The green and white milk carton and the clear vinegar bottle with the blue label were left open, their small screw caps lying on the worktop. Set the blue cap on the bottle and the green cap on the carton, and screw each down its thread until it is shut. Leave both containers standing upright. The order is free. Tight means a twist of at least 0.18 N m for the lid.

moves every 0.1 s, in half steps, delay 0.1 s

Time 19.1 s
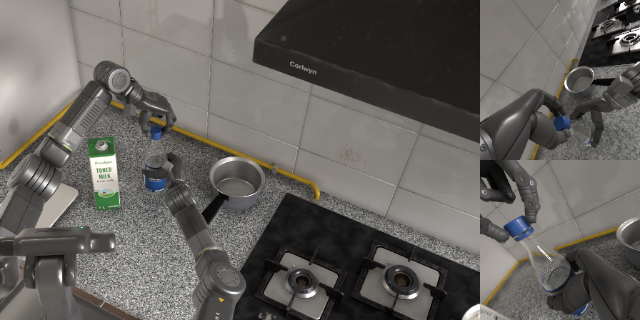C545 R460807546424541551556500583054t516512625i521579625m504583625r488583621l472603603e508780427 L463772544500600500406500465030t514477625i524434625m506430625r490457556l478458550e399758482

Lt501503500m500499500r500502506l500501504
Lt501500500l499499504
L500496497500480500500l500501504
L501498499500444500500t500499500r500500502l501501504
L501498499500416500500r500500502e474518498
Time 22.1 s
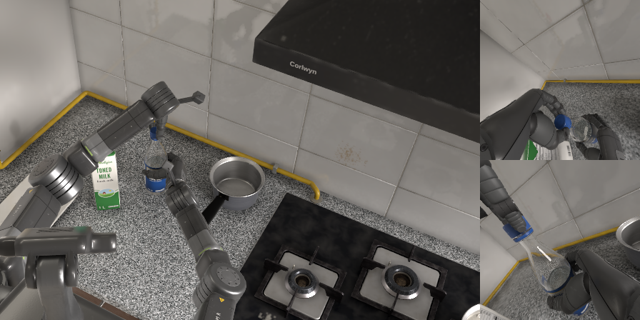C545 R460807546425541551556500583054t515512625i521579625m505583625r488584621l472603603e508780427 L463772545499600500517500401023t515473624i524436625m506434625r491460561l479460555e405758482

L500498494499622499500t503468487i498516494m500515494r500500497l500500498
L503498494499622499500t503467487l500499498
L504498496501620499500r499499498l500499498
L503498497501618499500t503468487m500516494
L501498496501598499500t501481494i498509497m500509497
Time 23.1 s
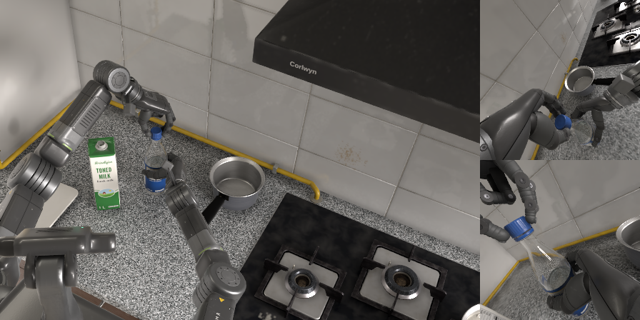C545 R460807546424541551556500583054t516512625i521579625m505583625r488584621l472603603e508780427 L463772544500600500406500465027t516476624i524435625m505432625r491460558l478459553e399757482

Lt499504500i500494500m500495500r500500502l501501502
Lt499504500i499494500m501497500r499500503l500501504
Lm501498500r499501503
Lt500501500l500501504
L500498497500480500500t500499500r500500502
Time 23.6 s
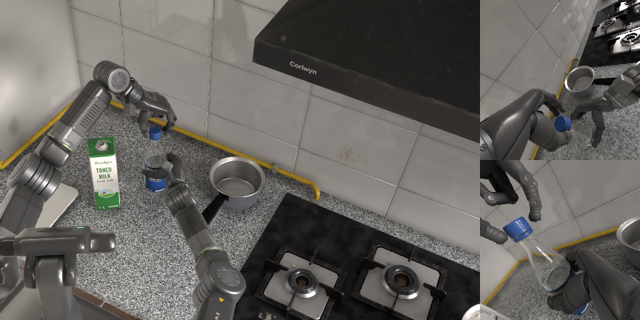C545 R460807546424541551556500583054t515512625i521579625m505583625r488584621l472603603e508780427 L463772545500600500406500465037t515480624i524428625m506428625r490461562l478460557e399757482

L500498497500438500500r500500502
L500498497500402500500r500500502l500500501
L503496497500386500500r500500502
L503496497500380500500
L504496498500378500500r500499501
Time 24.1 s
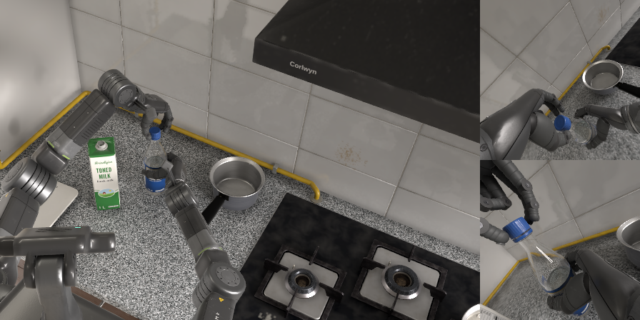C545 R460807546425541551556500583054t515512625i521579625m505583625r488584621l472603603e508780427 L463772545500600499447499415037t515479624i524427625m506427625r490461565l478461559e397761482

L501496499501378501500r500499501
L501496499501376501500
L500496497501394501500
L500496494501438501500
L500496494500476500500
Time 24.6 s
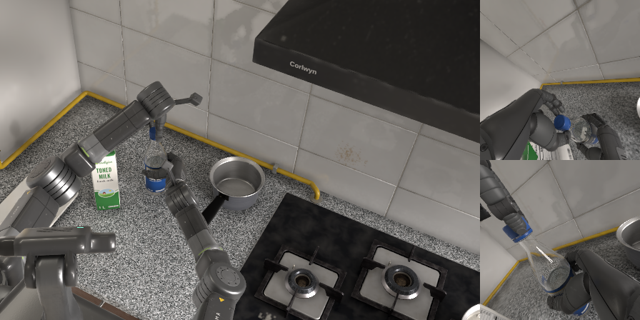C545 R460807546424541551556500583054t515512625i521579625m505583625r488584621l472603603e508780427 L463772545500600500539500408037t515479624i524427625m506427625r490460566l478461559e414756480

hold
Lt500496500i500504500m500504500
L501498496t500495500m500505500
Li500504500m500505500
Lt500496500i500504500m500505500
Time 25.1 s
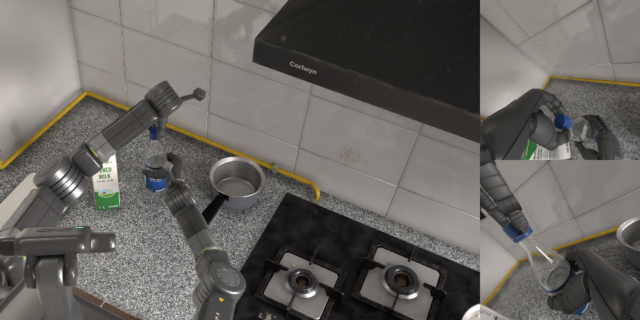C545 R460807546425541551556500583054t515512625i521579625m505583625r488584621l472603603e508780427 L463772545500600500544500410029t515475624i524431625m506431625r490460566l478461559e415756480

Rt502532493i498481496r500495500 Lt500496500i500504500m500499500
Lt500501500i500504500
Li500502500
Lt500489497i499505499m500507498r500500499
Lt502476493i499510497m500513496r500500497l501499498
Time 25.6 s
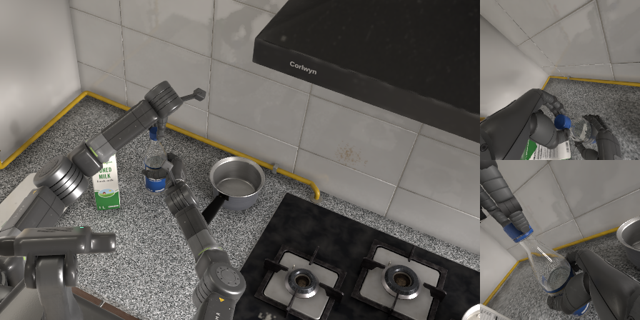C545 R460807546425541551556500583054t515512624i520579625m504582625r487584621l472603603e508780427 L463772545500600500543500410027t515475624i524435626m506431625r490460566l478461559e415756480

Ll501499497
L501496496500516500500t502476492i498511496m499512495r500500497
L503498497500556500500m499513495r500500497l501500498
L500498497500592500500i498511496r500500497l500500498e424528511
L498498496500608500500t501474491i498512496m500513495r500500497l500500498
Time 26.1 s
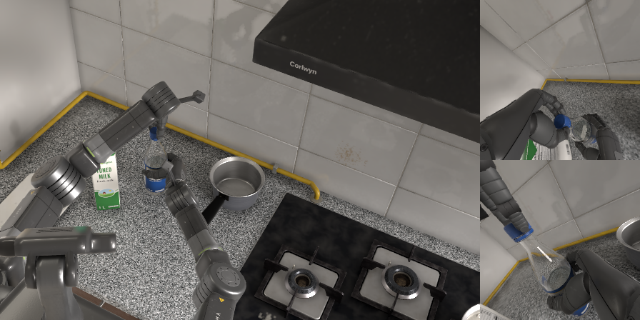C545 R460807546425541551556500583054t515512625i520579625m504582625r487583621l472603603e508780427 L463772545500600500522500402022t516472624i523436625m506433625r490460561l479460556e407759481

L498496496500596500500t501471489i498514495m500515494r500500497l500500498
L503496497501558499500t502468487i498515495m500516494r500499497l500499498
Li498516494m500517493l500499498
Ll500499498
Lr499499499
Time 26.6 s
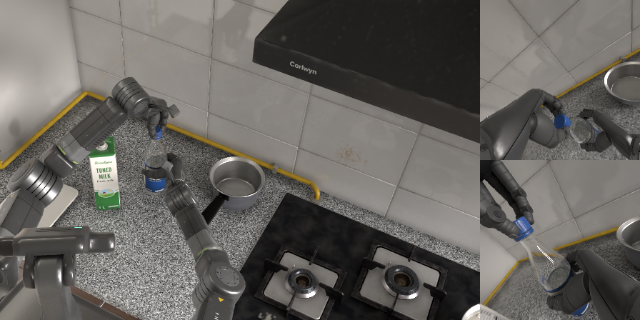C545 R460807546425541551556500583054t516512625i520579625m504582625r487583621l472603603e508780427 L463772545500600500469500405022t516471624i523436625m506433625r490459557l478459552e399762482

L500496497500502500500
L498496496501516501500
L500496497501534501500t501468487r500498499l500499500
L501498496500546500500
L501498496500550500500
